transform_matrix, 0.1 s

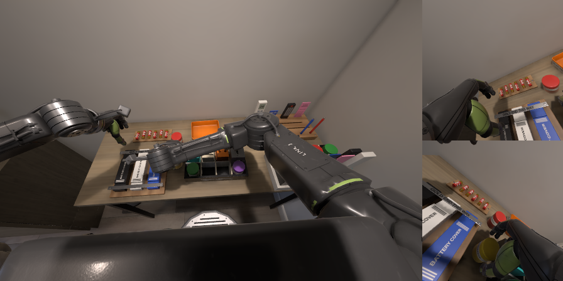R 387 143 66, 0 0 -100, 100 0 0, 66, tips 15 6 125, 24 87 126, 6 87 125, -10 40 66, -21 39 59. L 427 305 202, 1 0 -100, -96 -26 -1, 63, tips 15 -8 124, 24 -86 126, 7 -86 125, -10 -40 66, -22 -39 60. Base. Head -3 56. Camera 94 -1 621, 56 -4 -83, -6 -100 0
right matrix: 0.000 1.000 0.004 0.387 1.000 0.000 -0.003 0.143 -0.003 0.004 -1.000 0.066; gripper: 0.066; thumb: 0.015 0.006 0.125; index: 0.024 0.087 0.126; middle: 0.006 0.087 0.125; ring: -0.010 0.040 0.066; little: -0.021 0.039 0.059
left matrix: 0.262 -0.965 0.009 0.427 -0.965 -0.262 -0.001 0.305 0.004 -0.008 -1.000 0.202; gripper: 0.063; thumb: 0.015 -0.008 0.124; index: 0.024 -0.086 0.126; middle: 0.007 -0.086 0.125; ring: -0.010 -0.040 0.066; little: -0.022 -0.039 0.060
base: 0.000 0.000 0.000
head: -0.060 0.973

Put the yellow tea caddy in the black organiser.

right matrix: 0.000 1.000 0.004 0.387 1.000 0.000 -0.002 0.143 -0.002 0.004 -1.000 0.066; gripper: 0.058; thumb: 0.015 0.010 0.125; index: 0.024 0.084 0.126; middle: 0.006 0.083 0.125; ring: -0.010 0.041 0.066; little: -0.021 0.039 0.060
left matrix: 0.262 -0.965 0.009 0.427 -0.965 -0.262 -0.001 0.305 0.003 -0.008 -1.000 0.202; thumb: 0.015 -0.008 0.125; middle: 0.006 -0.086 0.125; ring: -0.010 -0.040 0.065; little: -0.022 -0.039 0.059
head: -0.060 0.971
